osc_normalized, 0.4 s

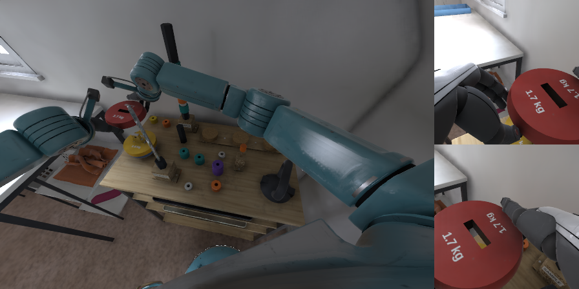R 630 107 187, -8 44 -89, 99 -10 -14, 0, tips 64 96 79, 23 81 105, 5 84 111. L 584 189 199, 49 -42 -77, -58 -81 7, 36, tips 10 -22 124, 20 -74 125, 4 -73 125. Base. Camera 159 -23 533, 59 -20 -78, -32 -95 0

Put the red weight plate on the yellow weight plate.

[0.028, 0.062, -0.405, 0.018, 0.005, 0.118, 1.00, 0.000, 0.000, 0.000, 0.000, 0.000, 0.000, 0.000, 0.000, 0.000, -0.004, 0.047, -0.403, -0.008, 0.002, 0.118, 0.29, 0.000, 0.000, 0.000, 0.000, 0.000, 0.000, 0.000, 0.000, 0.000, 0.000, 0.000, 0.000]
